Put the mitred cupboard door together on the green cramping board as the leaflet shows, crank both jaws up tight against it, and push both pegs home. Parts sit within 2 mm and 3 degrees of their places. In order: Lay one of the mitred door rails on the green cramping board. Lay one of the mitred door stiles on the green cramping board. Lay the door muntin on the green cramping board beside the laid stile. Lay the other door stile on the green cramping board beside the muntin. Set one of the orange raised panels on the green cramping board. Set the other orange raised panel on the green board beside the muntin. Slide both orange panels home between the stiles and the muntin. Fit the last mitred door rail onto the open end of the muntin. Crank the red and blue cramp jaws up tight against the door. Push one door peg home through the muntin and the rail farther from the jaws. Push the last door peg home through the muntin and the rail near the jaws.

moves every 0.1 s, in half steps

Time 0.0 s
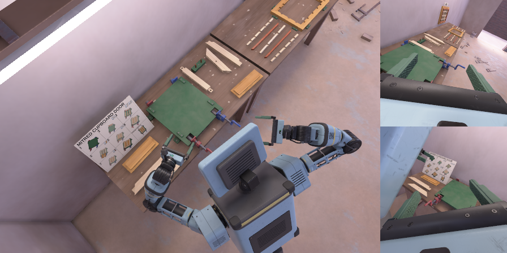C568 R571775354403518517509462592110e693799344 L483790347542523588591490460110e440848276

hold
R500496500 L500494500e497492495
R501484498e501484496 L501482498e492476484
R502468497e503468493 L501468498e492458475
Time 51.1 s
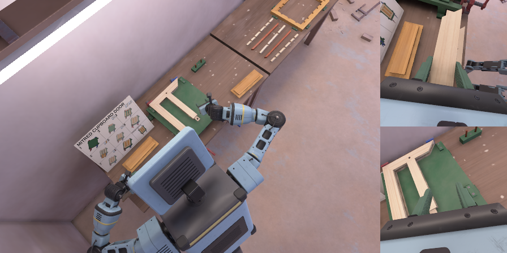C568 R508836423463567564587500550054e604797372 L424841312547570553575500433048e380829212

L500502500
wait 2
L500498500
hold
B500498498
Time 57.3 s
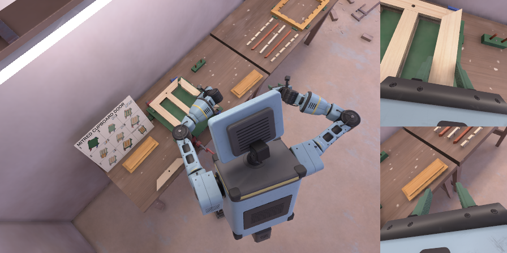C568 R624836452486567573598500519054e698797372 L500852447447570547567500575048e481814360

hold
hold
L501512498e499496502
L501526496e499494502
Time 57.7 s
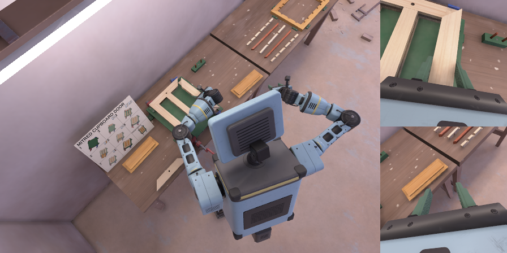C568 R624836452486567573598500519054e698797372 L500854447447571548567500574048e481813360

L500532497e499492502
L501532498e500490503
L501528498
L500520500
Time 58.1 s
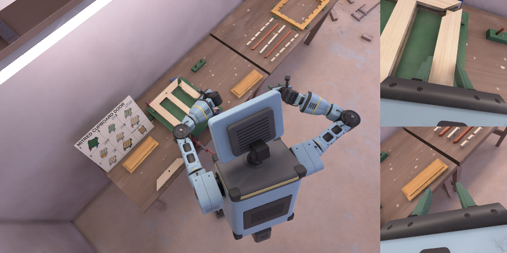C568 R624836452486567573598500519054e698797372 L500860446447571548567500574048e481812361

L500516500
L500510500
L498504503
L493504505
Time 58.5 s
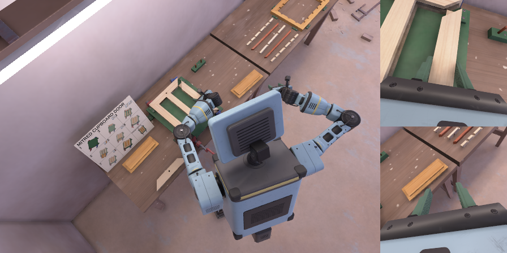C568 R624836451486567573598500519054e698797372 L500862447447570548567500574048e481813361

L488504511
L484504513
L481504518
L477504520
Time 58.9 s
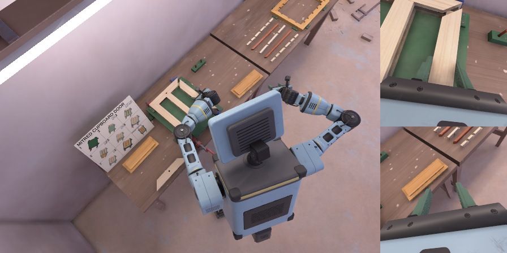C568 R624836451486567573598500519054e698797372 L497862449447570548567500574048e482813361

L479504517
L483504515
L486504512
L490504510
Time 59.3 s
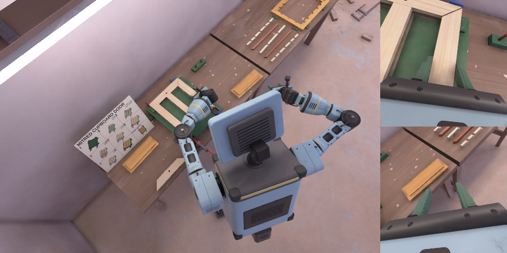C568 R624836451486567573598500519054e698797372 L494862452447570548567500574048e482813361

L493504505
hold
hold
R487502513500510500526 L499502502500500500514
R473504527500524500500
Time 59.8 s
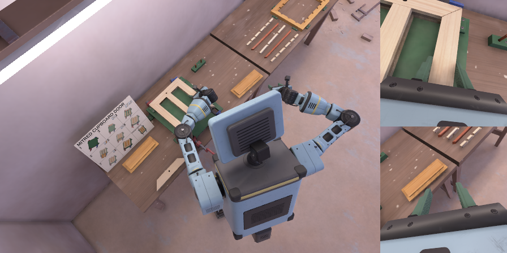C568 R623836452488567573599500516057e697797374 L493862453447570547567500574048e483813361

R459508542500538500500 L499500502
R451510555501548498500 L500494500
R443510559501552498500 L501472498
R441508558501554498500e370502586 L500448497
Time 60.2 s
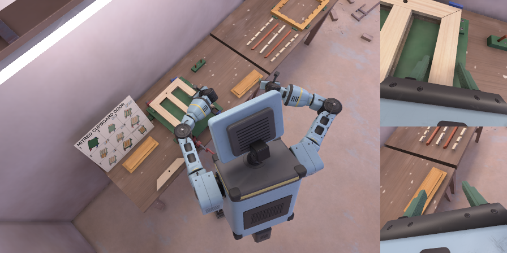C568 R614838462509567574599500488080e677799393 L493861453447570547567500574062e482812361

R443510555501554498500e367502570 L489422488
R447512550503554500500e363506557 L476408476500502500500
R456518539503554500500 L455428451500508500500
R462520531500552500500e380506525 L437456429502514501500
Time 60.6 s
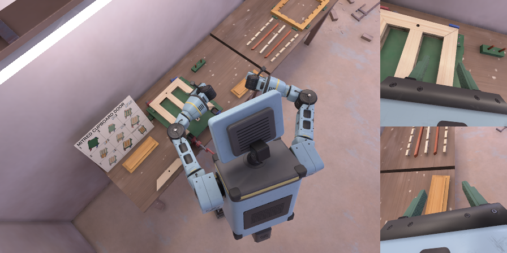C568 R601841474541566563584500445080e648800405 L488842447448570549569500573062e471803358

R465534528500540500500e389504517 L424480416502516501500
R466544529503526500500e405514506 L421492414500516500500
R472566526501514498500 L419496409500514500500
R478580521500504500500 L422496412502514501500
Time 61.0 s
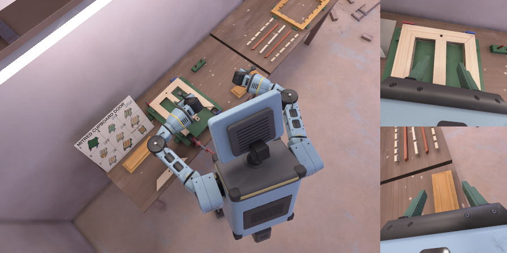C568 R594851480555566552569500427080e626804407 L471839428454569556577499564062e447802339

R487576513 L420496411500514503500
R496556505 L420494411500514503500e431490381
R500530500 L422494412502514501500e440488370
R500514500 L420494411500514500500e452488364
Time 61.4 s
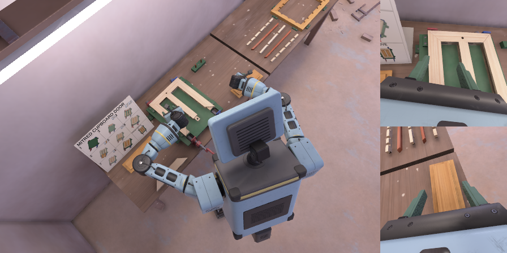C568 R592864481555566551569500427080e621811406 L454838409459568561583500555062e431801312

L423494413500514500500e466488366
L428494420502514501500
L443496437502512501500
L461498456500508500500
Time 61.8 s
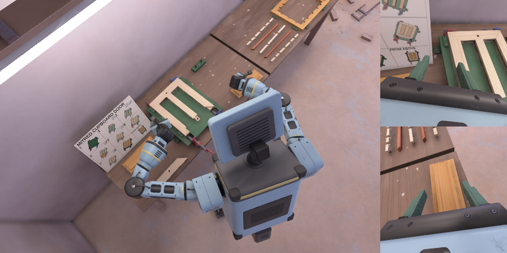C568 R592864482554566552569500428080e621811406 L439836392466567566589500546062e426799285

L479498478
hold
hold
R501520498
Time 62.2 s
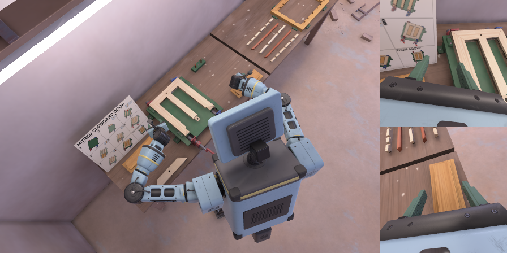C568 R592864482554566552569500428080e621811406 L436836389467567566589500545062e427798280

R500542497 L500500500
R500548497
R498540499
R500522500
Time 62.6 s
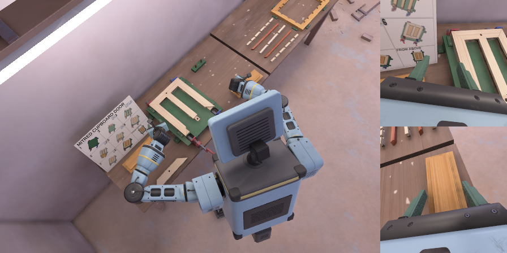C568 R592873481555566552569500427080e619815405 L436836389467567566589500545062e426798281

hold
R500500500
R500500500499500502462
hold
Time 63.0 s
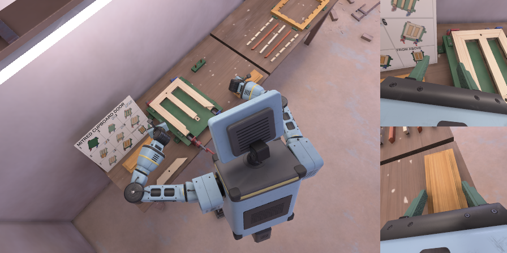C568 R592874481554566551569500428070e619816405 L436836389467567566589500545062e427798281

hold
hold
hold
hold
R500474500
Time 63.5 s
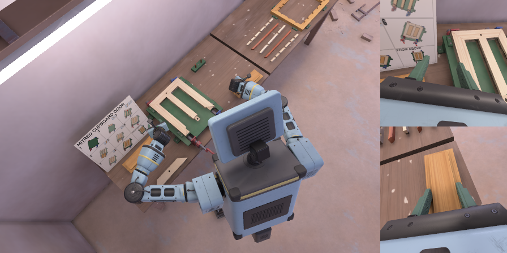C568 R592874481554567551569500428054e619816405 L436836389467567566589500545062e427798281

R500446500
R500412500
R500392497
R493382487
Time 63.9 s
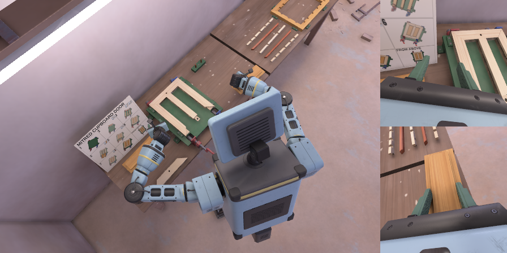C568 R592856481554567551569500428054e624807407 L436836389467567566589500545062e427798281

R484388472500496500500
R474420459501482498500
R467450448500468500500e548468500
R458478433500456500500e555478498
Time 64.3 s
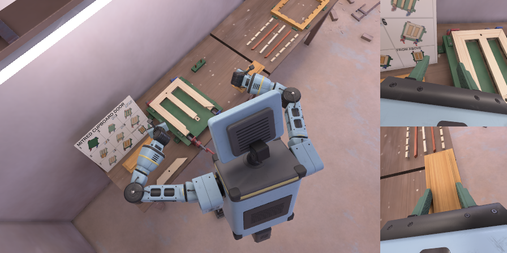C568 R587838473546567558578500438054e632798407 L436836389467567566589500545062e427798281

R449490423500448500500
R442500413498446499500
R438500404498446499500
R436500400500446500500
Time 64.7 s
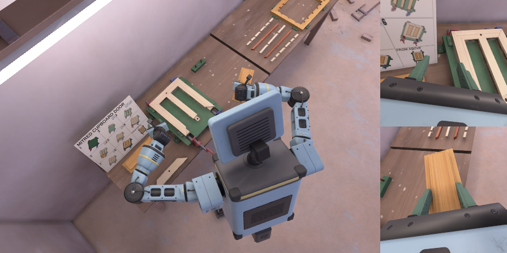C568 R575837454520566572596500473054e641796407 L436836389467567566589500545062e427798281

R435500399500446500500
R436502398499446502500e508496499
R434504396499444502500e503494500
R436502398498446499500e492496501
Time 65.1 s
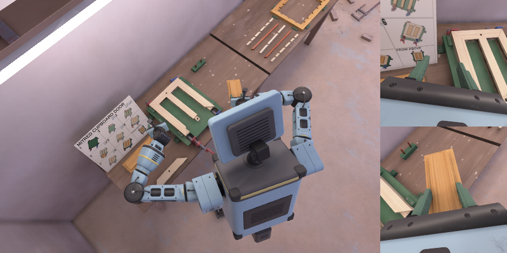C568 R561837432489566574599501514054e643795406 L436836389467567566589500545062e427798281

R436500395498446499500e483498502
R436500395500446500500e482500503
R437500396500446500500e479500504
R444500404499446502500e482500501
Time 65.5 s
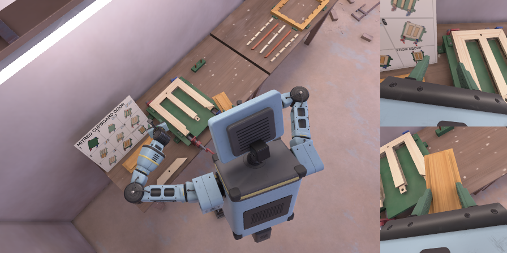C568 R547837408461566564585500552054e639795407 L436836389467567566589500545062e427798281

R452506419499450502500e492502501
R463522434500462500500
R472536449500478500500
R484548469
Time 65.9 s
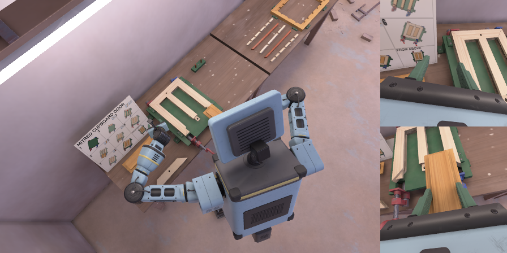C568 R539841393445566550567500574054e635798407 L436836389467567566589500545062e427798281

R493544487
R498528496
hold
R502500501
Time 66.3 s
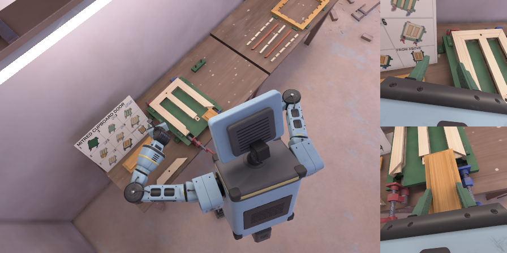C568 R538847392444566550567500574054e633803407 L436836389467567566589500545062e427798281

hold
R500502500
R500516500e497502500
R500530500500500497500
R499536502
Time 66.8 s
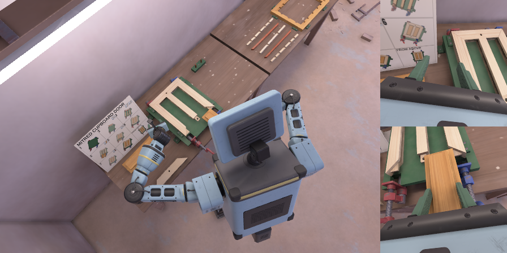C568 R538851392445567550567500574054e632804407 L436836389467567566589500545062e427798281

R498536503
R493528505
R491518508
R486510512
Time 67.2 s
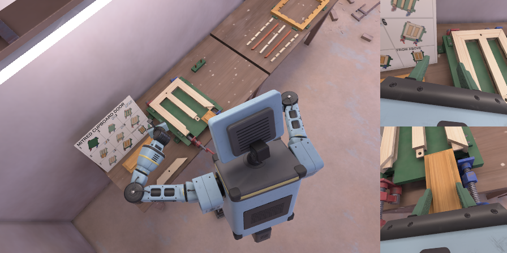C568 R537857393445567550567499574054e632809407 L436836389467567566589500545062e427798281

R482502516
R481498518
R481498518e489492501
R481498518e489490501
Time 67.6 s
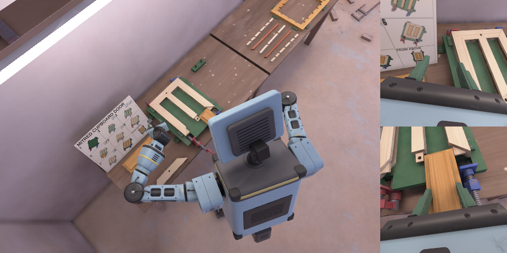C568 R532858397445567550567500574054e629808407 L436836389467567566589500545062e427798281

R482500516
R482500516
R483500515
R490498510
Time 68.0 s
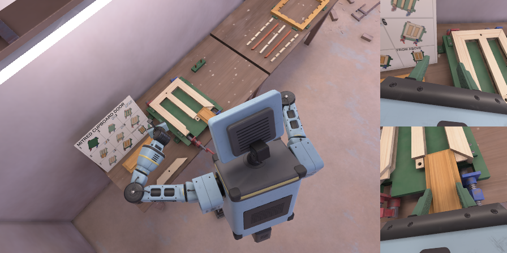C568 R529858400445567550567499574054e627808407 L436836389467567566589500545062e427798281

hold
hold
hold
R483500515
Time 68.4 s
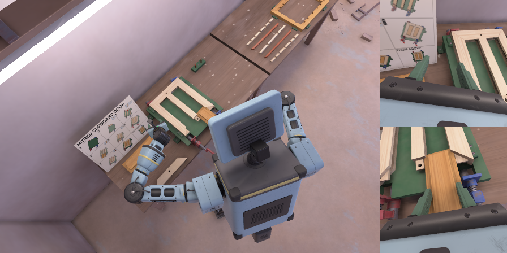C568 R528858401445567550567500574054e627808407 L436836389467567566589500545062e427798281

R466500529
R456500539e470492499
R453500542e468492498
R451500543e467496497
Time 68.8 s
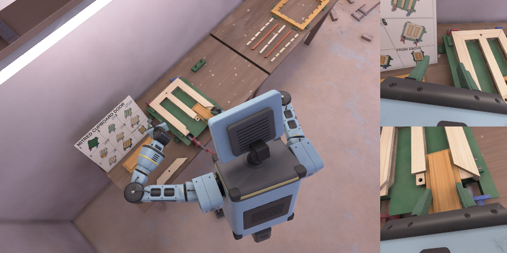C568 R518858410445567550567500574054e621807406 L436836389466567566589500545062e427798281

R453500542e467498497
R459500539e470498496
R464500533e475498496
R479500519
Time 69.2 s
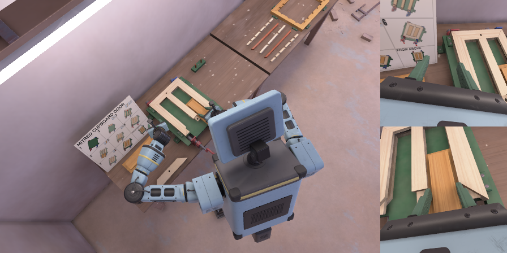C568 R509858418445567550567500574055e614806406 L436836389466567566589500545062e427798281

hold
hold
hold
R498498499
R498500499500500500510
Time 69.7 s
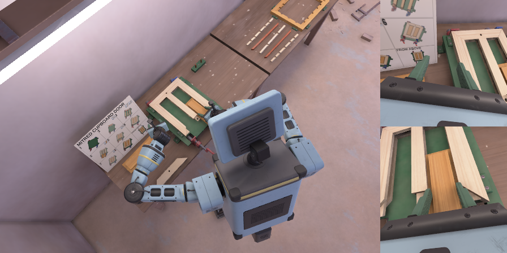C568 R509858418445567550567500574054e614806405 L436836389467567566589500545062e427798281

hold
hold
hold
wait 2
R502496501
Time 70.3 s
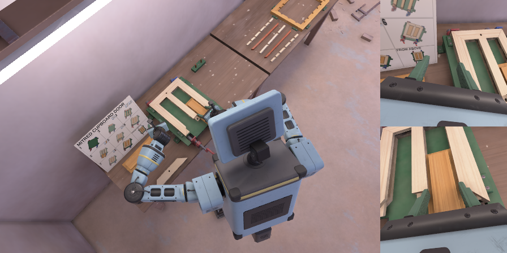C568 R509858418445567550567500574064e614806405 L436836389467567566589500545062e427798281

R502482501
R500462500
R500442500
R500436500e502458504
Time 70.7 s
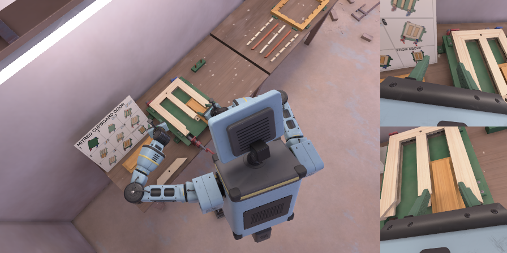C568 R509848418445567550567500574064e615802406 L436836389467567566589500545062e427798281

R500444500e499460502
R500458500
R499478502
hold
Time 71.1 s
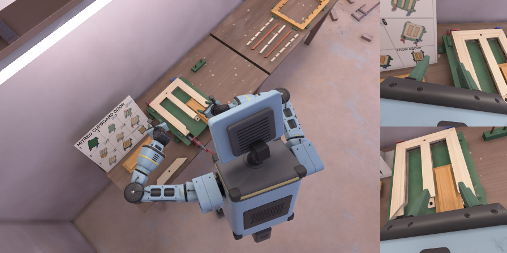C568 R509841418445567550567500574064e615796406 L436836389467567566589500545062e427798281

hold
hold
B500500503
B502500511
B504501522
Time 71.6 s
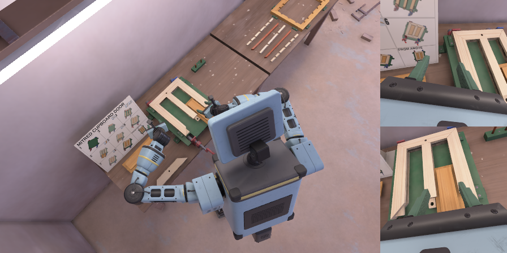C568 R507841417444567549566500575064e613796407 L435836387466567566589500546062e427798279

B506501534
B507501544
B509501553
B510501562
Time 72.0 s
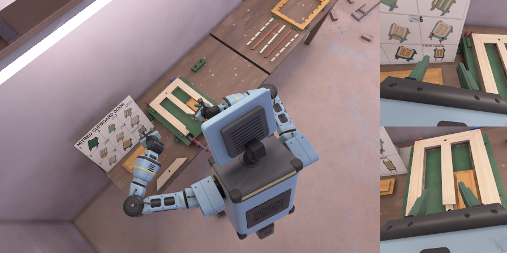C568 R493841412439567543557500582064e596796414 L424836374459567562583500555062e428798263

B511501568
R500500500 B512502573
B513502576
B513502577
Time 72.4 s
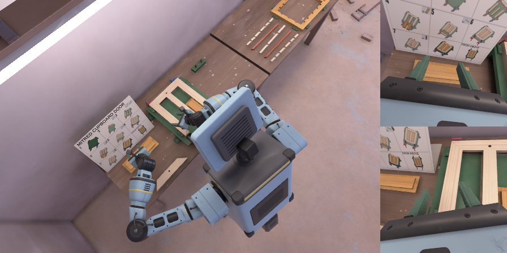C568 R463841393431567527536500593064e566796420 L405836340445567550567500574062e435798236

B513502576
B512502575
B511501570
B510501563
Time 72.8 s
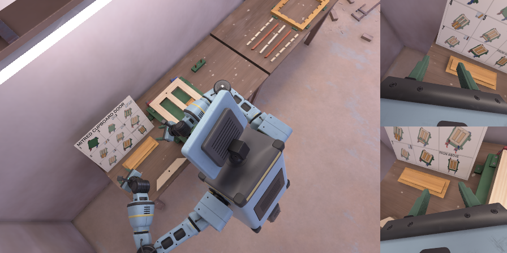C568 R442841373427567512516500599064e534796420 L396836310436567538551500586062e448798210

B509501556
B508501548
B507501537
B505501527
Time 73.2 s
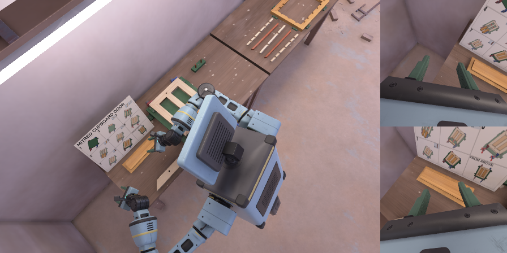C568 R429841354426567500500499600064e513796415 L394836284431567527537500593062e460798196

B502500515
hold
hold
hold
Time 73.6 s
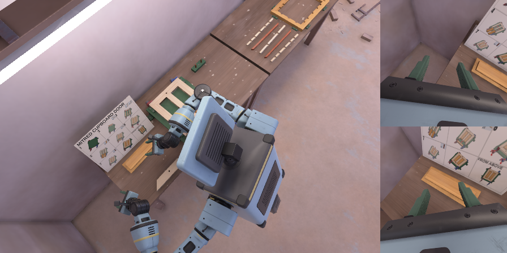C568 R426841349426567498496500600064e510796414 L394836278430567524533500594062e462798193

hold
hold
hold
R493500499500490500516
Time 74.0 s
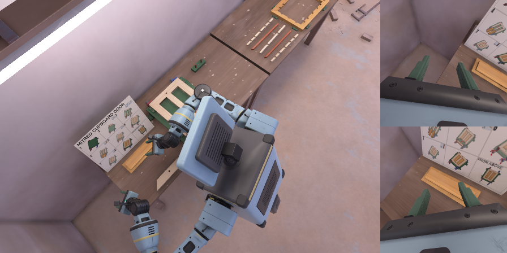C568 R426841349426567498496500600064e510796414 L394836278430567524533500594062e462798193

R483500499500476500500
R473502499500464500500
R467504497500454500500
R468506498497452500500
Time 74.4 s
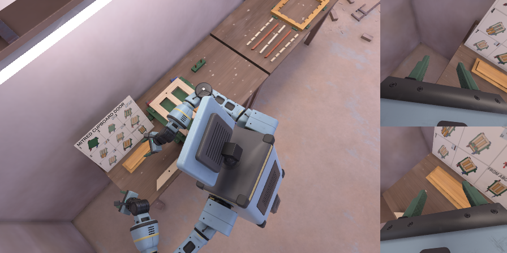C568 R421842349429567479471499596080e512796417 L394836278430567524533500594062e462798193

R473508499497452500500e502482501
R476508498499454502500e497484495
R478506498500460503500
R484514498500464500500
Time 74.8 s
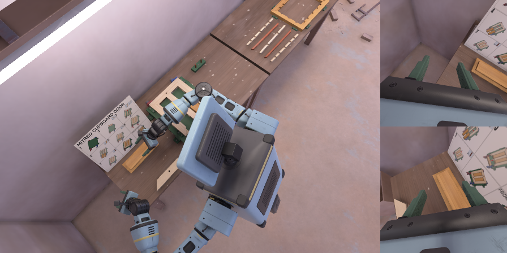C568 R415843349438566459445500583080e511795416 L394836278430567524533500594062e462798193

R481520498499462502500
R478530498499462502500
R477554500499474502500
R479576501
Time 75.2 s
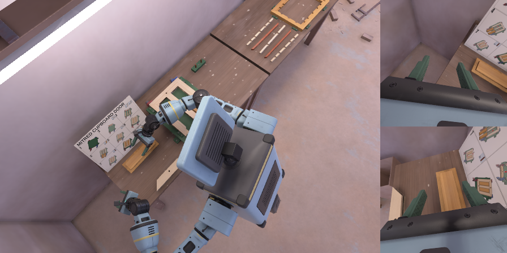C568 R410851348451565442424501565080e508808410 L394836278430567524533500594062e462798193

R486576502
R494556501
R500534500
hold
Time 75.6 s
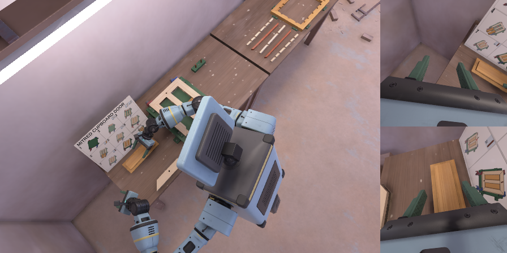C568 R408863349451565442424500564080e508816406 L394836278430567524533500594062e462798193

hold
hold
R500520503
R499540504503502500500
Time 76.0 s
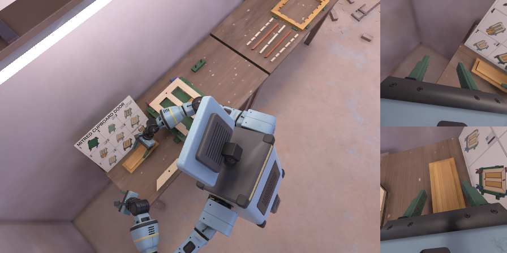C568 R408865349451565442424500565080e508817406 L394836278430567524533500594062e462798193

R500546503
R500536500
R500524500
hold
